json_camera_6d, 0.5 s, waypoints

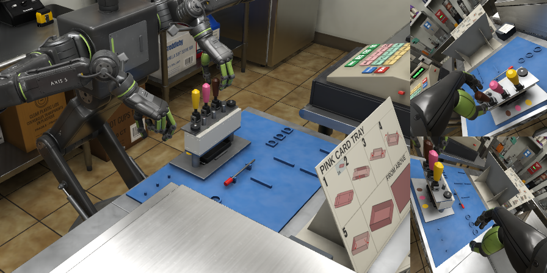R -129 -7 1269, 0 83 55, 100 3 -5, 37, tips 15 21 124, 24 73 125, 6 73 126, -10 40 66, -22 39 59. L 32 -161 1477, 1 85 53, -78 -32 53, 37, tips 15 -21 124, 24 -73 126, 6 -72 125, -10 -41 59, -22 -40 53. Base. Camera 908, 0 -84 -55
{"right": {"position": [-0.129, -0.007, 1.269], "rotation": [0.059, -0.550, 0.833, 0.998, 0.034, -0.048], "gripper": 0.037, "thumb": [0.015, 0.021, 0.124], "index": [0.024, 0.073, 0.125], "middle": [0.006, 0.073, 0.126], "ring": [-0.010, 0.040, 0.066], "little": [-0.022, 0.039, 0.059]}, "left": {"position": [0.032, -0.161, 1.477], "rotation": [-0.620, 0.422, -0.662, -0.785, -0.320, 0.531], "gripper": 0.037, "thumb": [0.015, -0.021, 0.124], "index": [0.024, -0.073, 0.126], "middle": [0.006, -0.072, 0.125], "ring": [-0.010, -0.041, 0.059], "little": [-0.022, -0.040, 0.053]}, "base": [0.000, 0.000, 0.000]}

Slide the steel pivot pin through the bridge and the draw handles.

{"right": {"position": [-0.124, -0.011, 1.268], "rotation": [0.059, -0.550, 0.833, 0.998, 0.034, -0.048], "gripper": 0.028, "thumb": [0.015, 0.026, 0.124], "index": [0.024, 0.069, 0.125], "middle": [0.006, 0.068, 0.126], "ring": [-0.010, 0.040, 0.066], "little": [-0.021, 0.039, 0.059]}, "left": {"position": [0.032, -0.170, 1.471], "rotation": [-0.621, 0.413, -0.666, -0.784, -0.320, 0.531], "gripper": 0.037, "thumb": [0.015, -0.021, 0.124], "index": [0.024, -0.073, 0.126], "middle": [0.006, -0.073, 0.126], "ring": [-0.010, -0.040, 0.066], "little": [-0.021, -0.039, 0.058]}, "base": [0.000, 0.000, -0.001]}
